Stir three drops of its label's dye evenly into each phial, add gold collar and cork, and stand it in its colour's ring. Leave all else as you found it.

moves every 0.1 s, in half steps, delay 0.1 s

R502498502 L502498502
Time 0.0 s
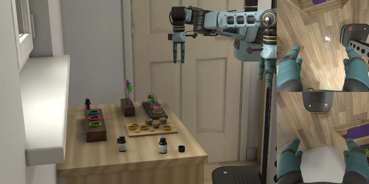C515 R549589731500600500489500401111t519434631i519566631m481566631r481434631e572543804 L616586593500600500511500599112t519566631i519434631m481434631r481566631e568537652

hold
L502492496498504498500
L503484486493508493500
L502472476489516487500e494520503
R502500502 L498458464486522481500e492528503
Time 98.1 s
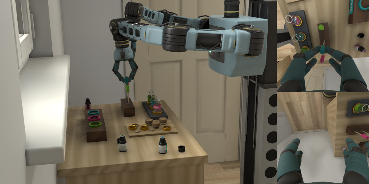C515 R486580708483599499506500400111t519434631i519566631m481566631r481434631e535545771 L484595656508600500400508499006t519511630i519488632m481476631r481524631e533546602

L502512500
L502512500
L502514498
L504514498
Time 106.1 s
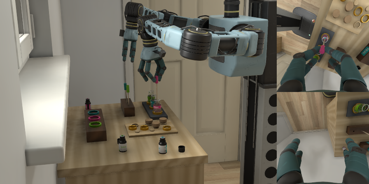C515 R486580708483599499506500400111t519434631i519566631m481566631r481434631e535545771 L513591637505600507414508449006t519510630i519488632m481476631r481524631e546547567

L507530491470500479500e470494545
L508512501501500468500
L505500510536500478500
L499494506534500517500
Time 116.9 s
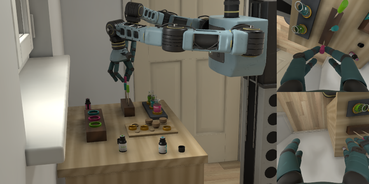C515 R486580708483599499506500400111t519434631i519566631m481566631r481434631e535545771 L480597667508600505415509449006t519510630i519488632m481476631r481524631e533548613

L504512498
L504512498
L504512498
hold
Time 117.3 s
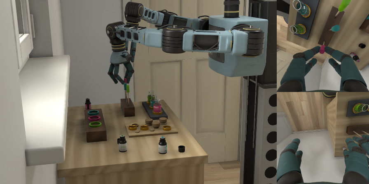C515 R486580708483599499506500400111t519434631i519566631m481566631r481434631e535545771 L480599667508600505415509449006t519510630i519488632m481476631r481524631e533549613

L502504498
hold
hold
hold
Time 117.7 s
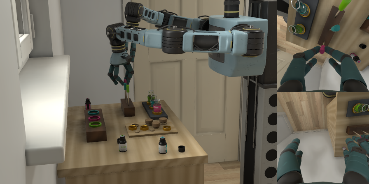C515 R486580708483599499506500400111t519434631i519566631m481566631r481434631e535545771 L480600667508600505415509449006t519510630i519488632m481476631r481524631e533550613

Lt500500501i500501499
Lt500501500i500501500
Lt500502500i500498500m500498500r500502500
Lt500503499i500497500m500495500r500505500
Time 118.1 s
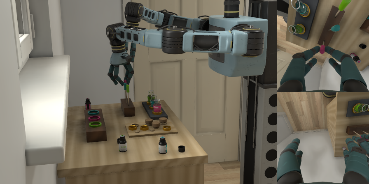C515 R486580708483599499506500400111t519434631i519566631m481566631r481434631e535545771 L480600667508600505415509449010t519512631i519486632m481476631r481524631e533550613

Lt500513500i500485499m500490500r500510500
Lt500513500i500487499m500495500r500505500
Li500491499m500501500r500499500
Lt500504500m500505500r500495500
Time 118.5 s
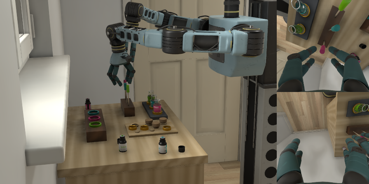C515 R486580708483599499506500400111t519434631i519566631m481566631r481434631e535545771 L480600667508600505415509449034t519524631i519474632m481470631r481530631e533550613

hold
L504498498
L504486498
L504466498
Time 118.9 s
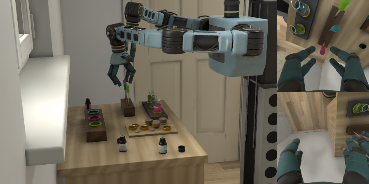C515 R486580708483599499506500400111t519434631i519566631m481566631r481434631e535545771 L480600667508600505415509449036t519526631i519474631m481474632r481526632e533550613

L504440498500498500500
L506414497500494500500e505454514
L513414485500484500500
L522438462500472502500
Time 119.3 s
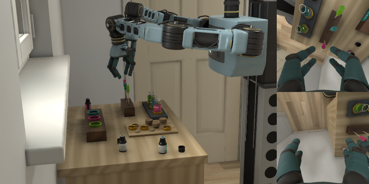C515 R486580708483599499506500400111t519434631i519566631m481566631r481434631e535545771 L481588667507600505417509446036t519526631i519474631m481474632r481526632e534543613

L536476434500454502500
L547506411500436502500
L552524400500424500500e519510363
L555530402498418500500e529510372
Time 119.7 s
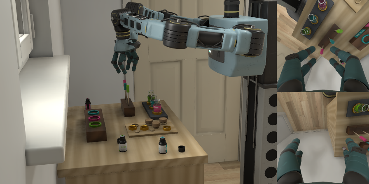C515 R486580708483599499506500400111t519434631i519566631m481566631r481434631e535545771 L486585656504600507434508425036t519526631i519474631m481474632r481526632e534543599

L553530408498416500500
L552530414498414500500
L548528417498414500500
L544528417498412500500
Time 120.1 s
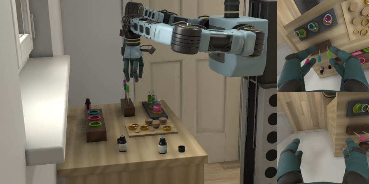C515 R486580708483599499506500400111t519434631i519566631m481566631r481434631e535545771 L494590641499600507478507403036t519526631i519474631m481474632r481526632e540544578

L542528419498414498500
L542528421498414498500e548508433
L543528423498414498500e550502439
L543528425496414498500
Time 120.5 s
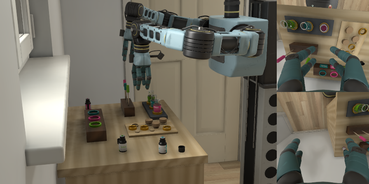C515 R486580708483599499506500400111t519434631i519566631m481566631r481434631e535545771 L502596625495600504535506407036t519526631i519474631m481474632r481526632e550546562

L543530425496414498500
L541530426496414498500
L543534423498414496500
L543538423498414496500
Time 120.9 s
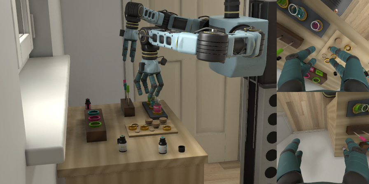C515 R486580708483599499506500400111t519434631i519566631m481566631r481434631e535546771 L508600614495600500572504431036t519526631i519474631m481474632r481526632e557547555

L544542419498414496500
L546548415498414496500
L548550413498418498500e574512460
L547552411498424498500
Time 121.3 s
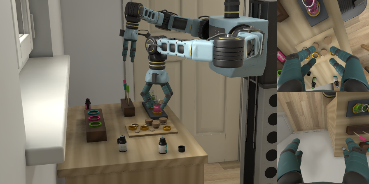C515 R486580708483599499506500400111t519434631i519566631m481566631r481434631e535546771 L515608600498600498597502476036t519526631i519474631m481474632r481526632e568551547

L544546419498438498500
L536538434500454498500
L526526457500472498500
hold
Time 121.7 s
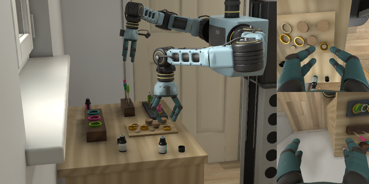C515 R486580708483599499506500400111t519434631i519566631m481566631r481434631e535545771 L523617586500600497599501513036t519526631i519474631m481474632r481526632e583553541

hold
L502500500
hold
hold
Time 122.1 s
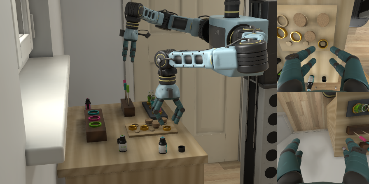C515 R486580708483599499506500400111t519434631i519566631m481566631r481434631e535545771 L523617585500600497599500515036t519526631i519474631m481474632r481526632e584553540

hold
hold
L502498502
hold
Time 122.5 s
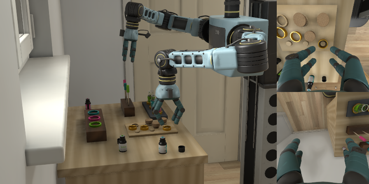C515 R486580708483599499506500400111t519434631i519566631m481566631r481434631e535545771 L523617585500600497599500515036t519526631i519474631m481474632r481526632e584553540

hold
L500520502500498500500
L500540504
L502548504
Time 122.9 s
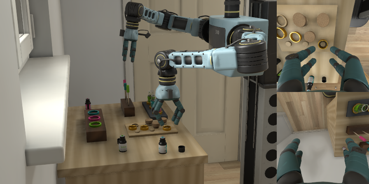C515 R486580708483599499506500400111t519434631i519566631m481566631r481434631e535545771 L523620585500600497599500515036t519526631i519474631m481474632r481526632e583554541

L502542502
L504526500
L502512500
hold
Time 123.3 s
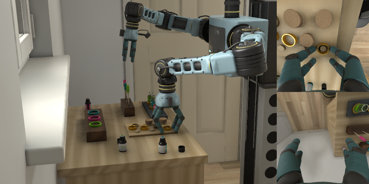C515 R486580708483599499506500400111t519434631i519566631m481566631r481434631e535545771 L523625585500600497599501515036t519525631i519474631m481474632r481526631e583556541

Li500501500
Lt500501501
hold
Lt500496500i500505500m500506499r500494499
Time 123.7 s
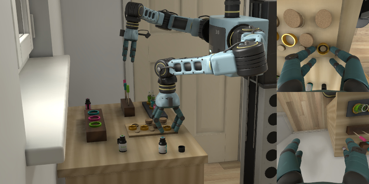C515 R486580708483599499506500400111t519434631i519566631m481566631r481434631e535545771 L523625585500600497599500515036t519525631i519474631m481474632r481526632e583556541

hold
Lt500495500m500506500r500494500
Lm500505500r500495500
Lm500504500r500496500
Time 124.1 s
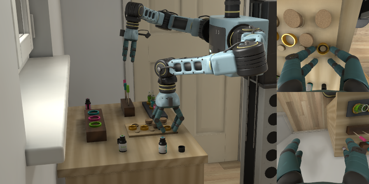C515 R486580708483599499506500400111t519434631i519566631m481566631r481434631e535545771 L523625585500600497599500515034t519524631i519474631m481480631r481520631e583556541

Lt500499500i500502500m500501500r500499500
Lt500493498i500511497m500509497r500491497
Lt500486496i500520494m500518493r500482493
Lt500482494i500526490m500523490r500477490
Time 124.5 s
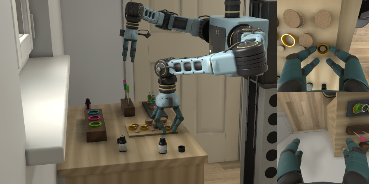C515 R486580708483599499506500400111t519434631i519566631m481566631r481434631e535545771 L523625585500600497599500515030t518524631i519478630m481485630r481515630e583556541

L500504500498500500500i500520492m500517492r500483492
Lt500482494i500520492
hold
hold
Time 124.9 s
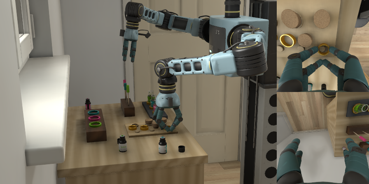C515 R486580708483599499506500400111t519434631i519566631m481566631r481434631e535545771 L524625585501600497599499515025t518522630i519481630m481494627r481506627e582556541

L500484498
L498462502498500502500
L498436516496508500500t500486496i500518493m500508496r500492496
L494420541492518501500t500492498i500511496m500501500r500499500
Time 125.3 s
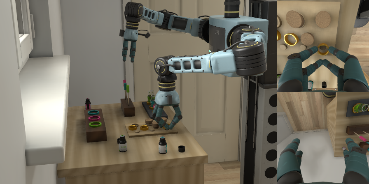C515 R486580708483599499506500400111t519434631i519566631m481566631r481434631e535545771 L523622585500600497599500515025t518521630i519480630m481494627r481506627e582555541

L488424578486530499500r500500501e423476530
L477436613482542500500t500491498i500513496m500503499r500497499e388470549
Re500496500 L474448637480550500500t500489497i500516494m500506497r500494497e365468576
L472456645480552502500t500491498i500514496m500504499r500496498e365470594
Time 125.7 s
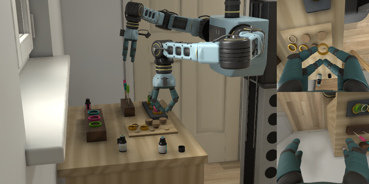C515 R486580708483599499506500400111t519434631i519566631m481566631r481434631e535545771 L520609599499599488600501496026t518521630i519479630m481494627r481507628e572551545

L476458639482546504500t500490497i500517494m500506497r500494497e380472602
L480464623486540503500t500488496i500519493m500508496r500492496e402476602
L485470596490528503500t500486496i500521492m500510495r500490495
L489480569494518503500t500485495i500523491m500512494r500488494
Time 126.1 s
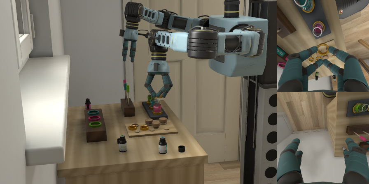C515 R486580708483599499506500400111t519434631i519566631m481566631r481434631e535545771 L515602622493597479595500469025t518521630i519479630m481494627r481506627e551546561

L496490539i500524490
L498496516500504502500t500490497i500517494m500505498r500495498
L502498504t500495499i500510497m500499501r500501501
Lm500499500r500501500
